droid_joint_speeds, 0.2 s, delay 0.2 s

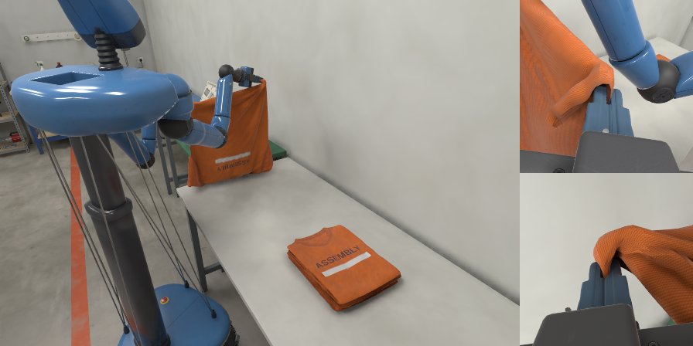R joints -18 55 93 -29 -81 103, 778 -99 562, 93 -20 -32, -32 1 -95, 5. L joints 17 24 136 87 -102 -23, 449 100 485, 27 -94 -21, -96 -26 -4, 3. Torso joints 700. Base. Camera -624 -1046 902, 73 51 -46, 55 -83 -5

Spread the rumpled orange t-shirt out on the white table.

[0.22, -0.35, 0.39, 0.17, -0.23, -0.05, 1.00, -0.40, -0.39, -0.01, -0.19, 0.03, -0.48, 1.00, 0.000, 0.000, 0.000, 0.00]
